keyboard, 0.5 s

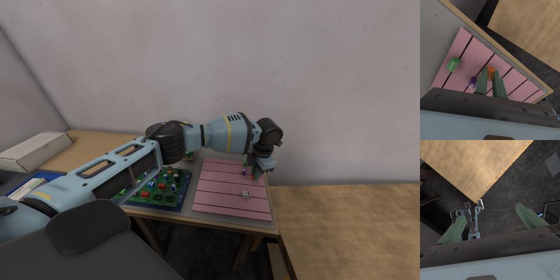R 424 253 -95, 0 100 0, 85 0 -53, 110. L 182 449 374, 0 100 0, 28 0 -96, 12. Base. Head 32 36. Camera 471, 0 59 81, 100 0 0

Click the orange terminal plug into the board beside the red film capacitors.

L> a43 r57 s12 e3 x5
